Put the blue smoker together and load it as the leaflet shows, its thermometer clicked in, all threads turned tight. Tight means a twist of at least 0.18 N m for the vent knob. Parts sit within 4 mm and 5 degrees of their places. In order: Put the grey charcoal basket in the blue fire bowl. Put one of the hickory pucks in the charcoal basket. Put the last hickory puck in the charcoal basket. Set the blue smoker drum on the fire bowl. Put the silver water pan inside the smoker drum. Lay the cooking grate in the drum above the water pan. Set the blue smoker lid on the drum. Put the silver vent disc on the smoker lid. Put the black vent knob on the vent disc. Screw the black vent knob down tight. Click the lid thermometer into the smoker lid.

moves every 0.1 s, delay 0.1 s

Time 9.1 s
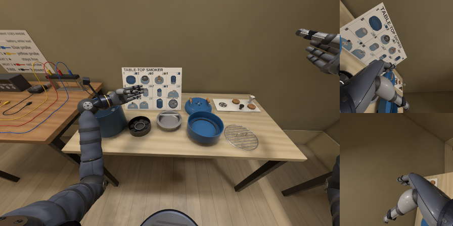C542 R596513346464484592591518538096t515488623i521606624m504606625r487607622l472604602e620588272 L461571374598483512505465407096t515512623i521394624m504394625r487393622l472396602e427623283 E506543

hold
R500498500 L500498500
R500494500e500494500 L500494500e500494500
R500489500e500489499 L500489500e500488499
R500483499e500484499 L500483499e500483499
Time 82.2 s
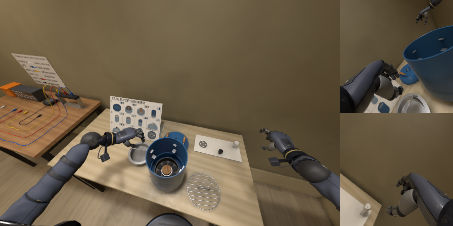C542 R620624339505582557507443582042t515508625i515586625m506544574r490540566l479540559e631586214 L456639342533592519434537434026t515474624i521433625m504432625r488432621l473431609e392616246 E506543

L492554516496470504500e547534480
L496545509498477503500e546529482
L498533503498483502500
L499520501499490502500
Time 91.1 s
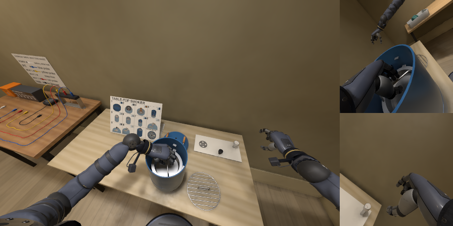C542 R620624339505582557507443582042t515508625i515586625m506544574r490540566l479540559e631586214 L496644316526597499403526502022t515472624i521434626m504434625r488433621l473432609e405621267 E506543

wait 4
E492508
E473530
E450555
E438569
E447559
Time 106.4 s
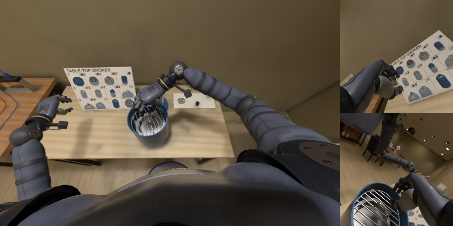C559 R473608316466591478424459449023t515528624i521566625m504566625r488566622l473568609e577595316 L372619332490582557515558420022t515472624i521434626m504434625r488433621l473432609e405619214 E490560

Lt499510502i499488502m500507496r500505498l500501500
Lt499524502i497474502m501521476r501520484l503513495
Lt500534499i495467498m502522460r502527466l506527480
Lt501530497i496473496m502513459r503520455l507527461
Lm501502474r501506463l501515460
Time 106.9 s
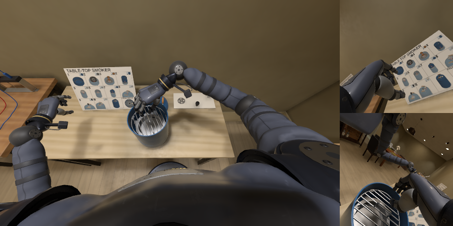C559 R473608316466591478424459449023t515528624i521566625m504566625r488566622l473568609e577595316 L372619332490582557515558420054t514499626i517404626m506457593r489458596l478453596e405619214 E490560

Ll501503473
Lm500499496r500498494l501499491
Lr500500498l501500498
Lt500501500r500500498l501500498
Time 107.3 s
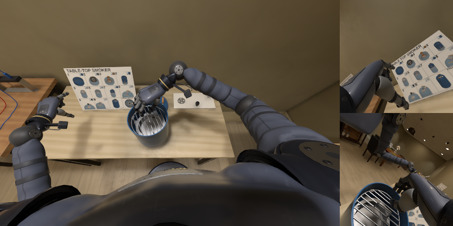C559 R473608316466591478424459449023t515528624i521566625m504566625r488566622l473568609e577595316 L372619332490582557515558420072t515512623i516394624m506456574r490460567l479462561e405619214 E490560

Ll500499497
Rt499497501i499504501m500498499 Ll500500498
Rt499487502i498516503m501487489r500493497l500497499 Ll500500499
Rt499473501i496529501m501479472r501477479l504483491
Rt500466498i495533497m502481459r502475461l507472474
Rt501472497i496524496m501491466r499484456l506475458
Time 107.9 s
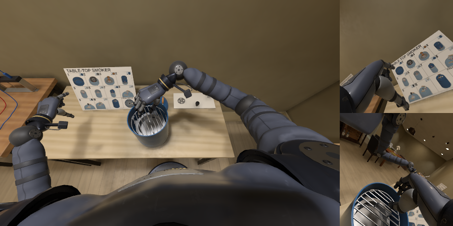C559 R473608316466591478424459449043t514509626i519588628m505548605r491549609l475557604e577595316 L372619332490582557515558420072t515512623i516394624m506456574r490460566l479461560e405619214 E490560

Rr501496467l502489462
Rm501500491r501501484
Rm500500495l500502494
Rl501500498
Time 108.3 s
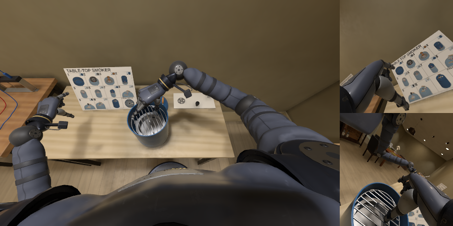C559 R473608316466591478424459449072t515488623i515606624m506543577r490540568l478539561e577595316 L372619332490582557515558420072t515512623i516394624m506456574r490460566l479461560e405619214 E490560

Rr500500499l500500498
hold
Rl500500499
R501499501t500503501i500492502 L501500500t500495502i500508502
R503493508502503500500t500512502i500483502 L508503504500504501500t500487502i500516502
R505487518503506500500t500511501i500484501 L518507508500510503500t500487501i500516501
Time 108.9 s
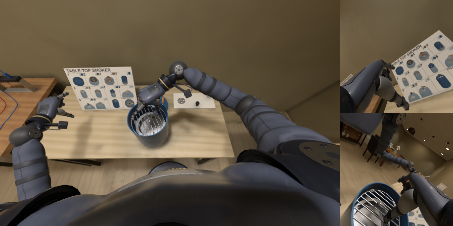C559 R474608316466591478424460449068t515489623i515601625m506543575r490540566l478539560e578594316 L372619332490582557514558420067t515510624i516399625m506456574r490460566l479461560e404619214 E490560

R509494536504511501500t500512500i500489500 L532512515500517505500t500489500i500511500
R513507552506514501500t500510500i500489500 L543517520500523506500t500491499i500510499e477487506
R515520559507516501500t500512500i500488500 L549519523500527507500t500489500i500512500e475486514
R515530559507517501500t500513500i500489500 L551520524500528507500t500488500i500512500e479489523
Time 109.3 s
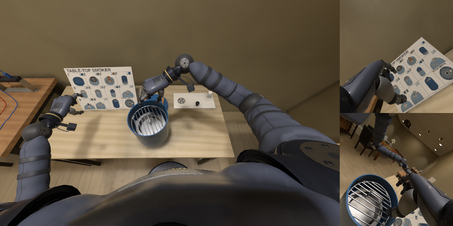C559 R477607334462592492417462460044t515505625i516583626m506543575r490540566l478539560e583592316 L387625340500582558487557419043t515494624i516417625m506456574r490460566l479461560e395613217 E490560

R513538555507517501500t500511500i500489500 L552520524500528507500t500488500i500511500e488495532
R512542552507517501500t500510500i500495500 L553520524500529507500t500490500i500505500e498501539
R511548546507517501500t500509500i500495500 L553519525501529507500t500491500i499504500
R510553541508517501500t500501499i500495499e498516488 L553519525501529507500t500499499i500505499
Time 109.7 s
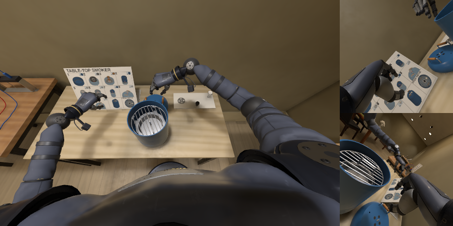C559 R483623358461591510409464478024t515518625i516572626m506543575r490540566l478539560e583597312 L410634350514583555450554432023t515481625i516428625m506456574r490460566l479461560e393613233 E490560

R508555531508516501500t500501500i499498500 L554520525500529507500t500500499i500502500
R505552522507514501500t500503499i500497499 L553519525500529507500t500498500i500503500
R502543512505511501500t501511498i501491498m500500498r500500498l501500498 L553519525500529507500t501490499i501508499m500500498r500500498l500499498
R501531505504508500500t500501500i500499500m500501500r501500500l501500500 L552519525500528507500t500500501i499500500m500501500r500500501l500499500
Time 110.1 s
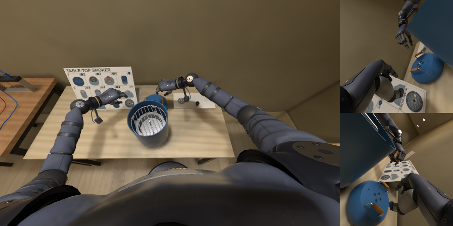C559 R486646371464589527407464495019t515522624i516568625m506543574r490540566l478539559e581605306 L433643360527585546421547461019t515478624i516431625m506456574r490460566l479461560e401614256 E490560

R500517501t500505499i500495499m500501499r500500499l500500499 L548517523500525507500t499500500i499497500m500500501r500500501
Rt499497501i499506501m500500501r500500501l500500501 L542515520500522506500t499503501m500500501r500500501l500500501
L531511514500517505500
Rm500500501 L521508510500511503500
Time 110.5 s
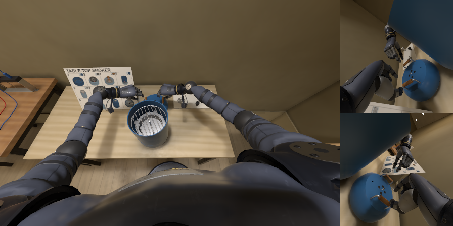C559 R486652372465588531407464499014t515526624i516567625m506543574r490540566l479539559e580607304 L453650369534588534408539492018t515476624i515431625m506457574r490460566l478461560e412608278 E490560

L511504505500506502500
hold
hold
hold
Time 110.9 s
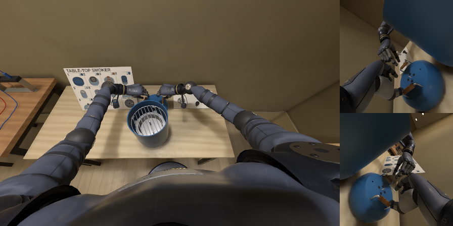C559 R486652372465588531407464498018t515524624i515570625m506544574r490540566l479539559e580607304 L457652371534588532407536500018t515477625i515430625m506456574r490460566l478461560e415606282 E490560

hold
R500509500500501501500 L499510500
R500519500 L499520500500499499500
R499526499 L500525500
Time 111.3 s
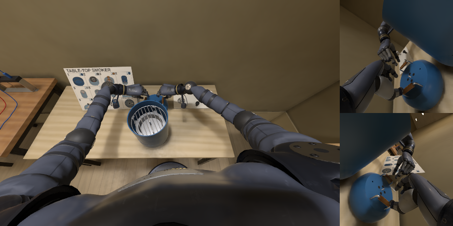C559 R486654372465588531407463499018t515524624i515570625m506544574r490540566l479539559e578608303 L457655371534588532407536499018t515477625i515430625m506456574r490460566l478461560e417606283 E490560

R500526500 L500525500
R500522499 L500521501
R500515499 L500516500
R500508499 L500508499
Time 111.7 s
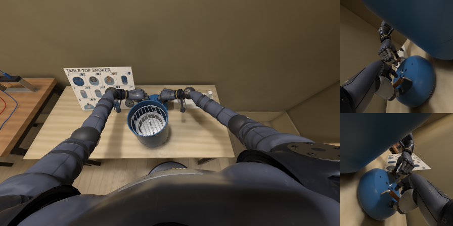C559 R486664371464588531407463499018t515524624i515570625m506544574r490540566l479539559e574612301 L457664371535588532407537499018t515476625i515430625m506456574r490460566l478461560e421605286 E490560

L500504499t501501500
Lt502502500
Rt502502501i500497500 Lt502496500i500503500
Rt502503501i500496500 Li500504500
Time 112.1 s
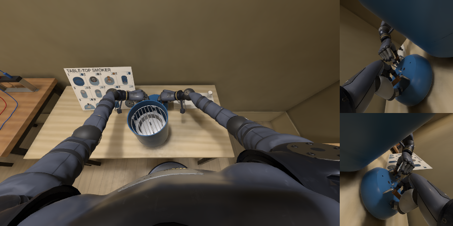C559 R486665372465588532407463499016t514525624i515570625m506544574r490540566l479539559e574612301 L457665372535588532407537499016t513474624i515430625m506456574r490460566l478461560e421605286 E490560

Ri500496500 Li500504500
Rt501504500i500496500 Lt501497500i500504500
Rt501504500i500496500 Li500504500
Ri500496500 Lt501498500i500504500
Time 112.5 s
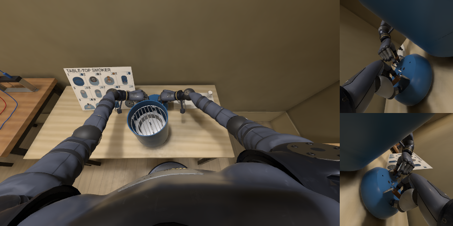C559 R486665372465588532407463499009t514530624i516565625m506544574r490540566l479539559e574612301 L457665372535588532407537499008t514469624i515435625m506457574r490460566l478461560e421605286 E490560

Rt501503500i500495500 Lt501498501i500505500
Rt501503500i500495500 Lt501498501i500505500
Rt500503500i500495500 Lt501497500i501505500
Rt500503500i500495500 Lt501496500i501505500
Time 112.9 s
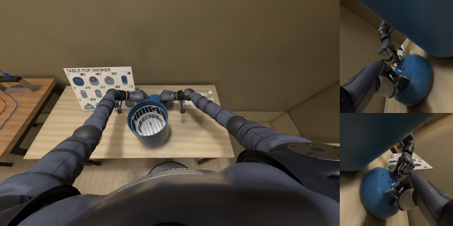C559 R486666371465588531407463499002t515535624i516559626m506544574r490540566l479539559e574612301 L457665371535588532407537499002t514466624i516441625m506457574r490460566l478461560e421605286 E490560

Rt500503500i500495500 Lt501496500i501505500
Rt500504500i500495500 Lt500497500i500505500
Ri501495499 Lt500496500i500505500
Rt500504500 Lt500496500
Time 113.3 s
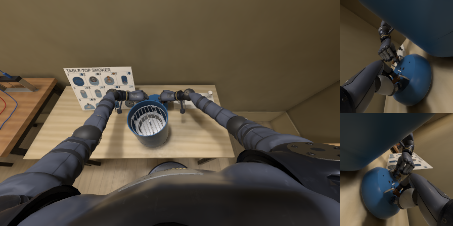C559 R486666371465588531407463499000t515539624i516554626m506544574r490540566l479539559e574612300 L457666371535588532407537499000t515462624i516446626m506457574r490460566l478461560e421605286 E490560

R500498501t500504500i500499500 L500499500t500496500i500501499
R500493501t501503499i501496499 L499494500t500497499i501507498
R500486500t501510496i502488495m500500497r500500498l500500498 L499486500t501489496i502515495m500500498r500500498l501500498
R500474500t502517493i504479491r500500497l501500497e514489507 L500474500t502481492i504521492m500500497r500500497
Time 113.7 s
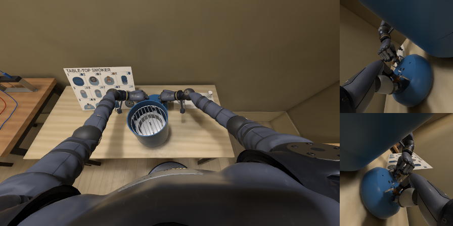C559 R486664371465588531407463499000t515540625i517554626m506544574r490540566l479539559e575611301 L457664371535588532407537498000t515462625i516447626m506457574r490460566l478461560e420606284 E490560

R501463500t501518492i503480491m500500497e518485510 L500463499t502479491i504521491m500500497r500500497l501500497
R502453500m500500497r500500497l501501497e520482511 L499453499i504519491m500500497r500500497
R501447500m500500497r500500497 L499447499m500500497r500500497l501500498
R501444500m500500497l500500498 L499444499m500500497r500500497l501500498
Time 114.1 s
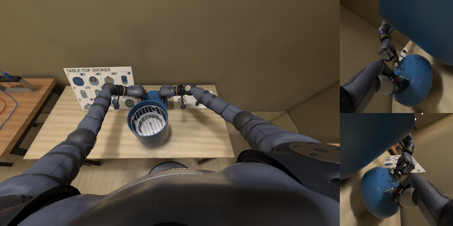C559 R486648372465588531407463499000t516541624i518551625m506544570r490540562l479540556e582604305 L457648371534588532407537498000t515460624i517450625m506456570r490460562l479461556e414606281 E490560

R501444499m500500497r500500497l500500498 L499444500t502482493m500500497r500500497l500500498e482488502
R501446499m500500497l500500498 L499446500m500500497l500500498
R501451500m500500497r500501497l500501498 L500450499m500500497r500499497l500500498
R500461500t501517493m500500497l500501498 L500460499m500500497l500499498
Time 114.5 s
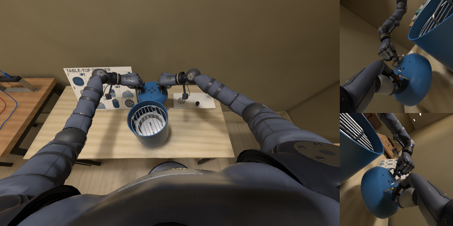C559 R486625372465588531407463499000t516541624i518551625m506544566r490540559l479540553e587596310 L457626371534588532407537498000t515460624i517450625m506456566r490460559l479460554e407601282 E490560

R500472499r500501498 L499471500l500499498
R500485499m500501498l500501499 L499484500m500499498r500499499
Rr500501499l500501499 Lr500499499l500499499
Lm500499499
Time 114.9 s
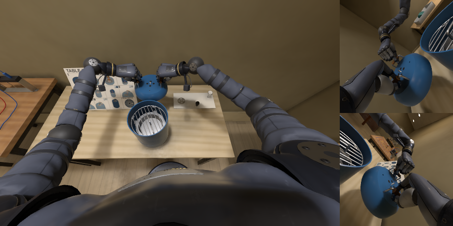C559 R486616372465588531407463499000t516541624i518551625m506544563r490541557l478541551e587593312 L457616371535588532407537498000t515460624i517450625m506456563r490459557l478459552e406599283 E490560

Rr499501499 Lr499499499l500499499
Rr499501499 Lr499499499
Rr499502499
Lr500499499
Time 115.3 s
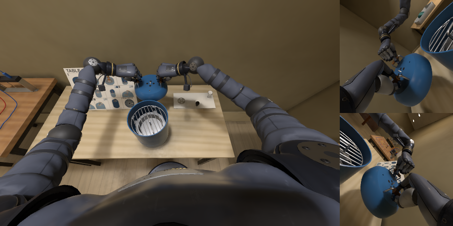C559 R486616372465588531407463499000t516541624i518551625m506545563r490542556l478542551e587593312 L457616371535588532407537498000t515460624i517450625m506455563r490458556l478458551e406599283 E490560

Rr500501500
R501498499 Lr500499500
R501494499e502493501 L500494499e500495500
R501486499e502485501 L500486499e500487500
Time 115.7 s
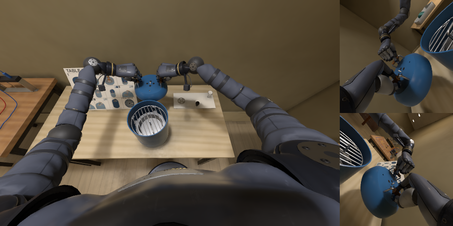C559 R486616371465588531407463499000t516541624i518551625m506545563r490543556l478542551e588593312 L457616371535588532407537498000t515460624i517450625m506455563r490457556l478458551e406599283 E490560

R501478499e501479501 L499478499e499479501
R501473499e500477501 L499473499e499476501
R500473499e500476501 L499473499e499476501
R500474499e501477501 L500474499e499477501
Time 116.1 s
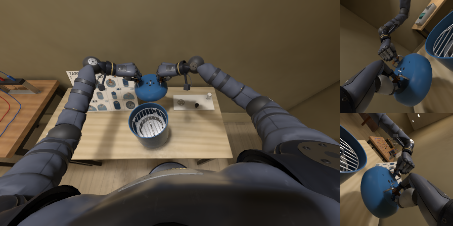C559 R486614372465588531407463499000t516541624i518551625m506545563r490543556l478542551e588591313 L457615371535588532407537498000t515460624i517450625m506455563r490457556l478458551e406597284 E490560

R501478499e501479500 L500477499e500479500
R501478499e501479500 L500478499e500479500
R501480499e500480499 L500480499e500479500
R501485499e500482498 L499485499e501481499
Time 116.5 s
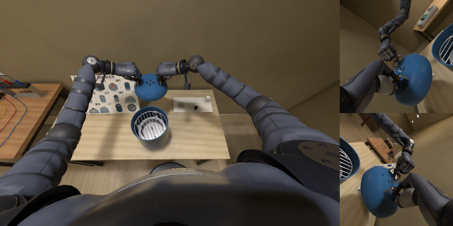C559 R486614372465588531407463499000t516541624i518551625m506545563r490543556l478542551e588591312 L457614371535588532407537498000t515460624i517450625m506455563r490457556l478458551e406597284 E490560

Re500490499
hold
hold
hold
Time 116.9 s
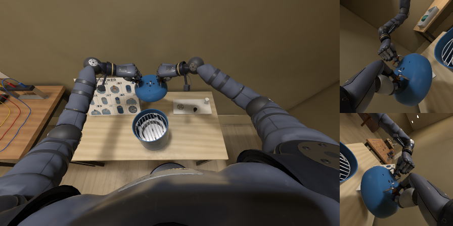C559 R486616372465588531407463499000t516541624i518551625m506545563r490543556l478542551e588593312 L457616371535588532407537498000t515460624i517450625m506455563r490457556l478458551e406599284 E490560

hold
R501497486500498500500 L500498484501498500500
R501497472501496500500 L500497469501496500500
R502496459501495500500 L500496453501495500500
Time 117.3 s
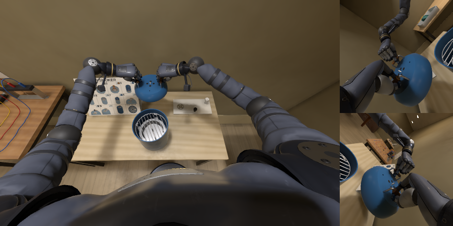C560 R486616368464588530407463498000t516541624i518551625m506545563r490543556l478542551e590593310 L457616367534588533407537497000t515460624i517450625m506455563r490457556l478458551e403602277 E490560

R502494451501494500500 L501493444501494500500
R502493449501493500500 L502493440501494500500
R502493449501492500500 L502493440501493500500
R502495450501492500500 L502496441500493500500
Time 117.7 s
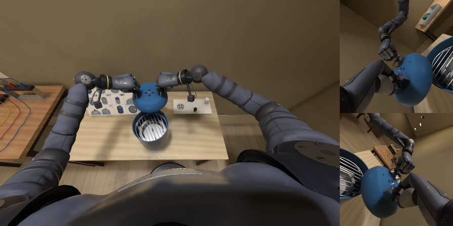C559 R486614349461588529408463489000t516541624i518551625m506545563r490543556l478542551e598594305 L458614345530587538408537489000t515460624i517450625m506455563r490457556l478458551e393608256 E490560

R502498450501493500500 L502499442500494500500
R501504451501493500500 L502504443501494500500
R501510455501493500500 L502510447501494500500
R501516468500494500500 L502516461500495499500
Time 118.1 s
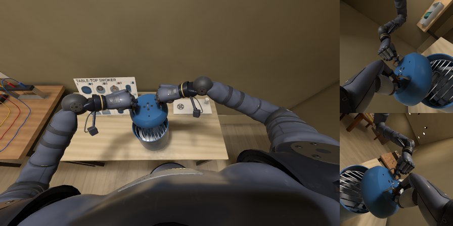C559 R487614328459587526409463479000t516541624i518551625m506545563r490543556l478542551e603595299 L459614322526587542409537480000t515460624i517450625m506455563r490457556l478458551e387607232 E490560

R501518483500496500500 L501518478500496499500
R501513495 L500512492500498500500
R501505500500499500500 L500505499
hold
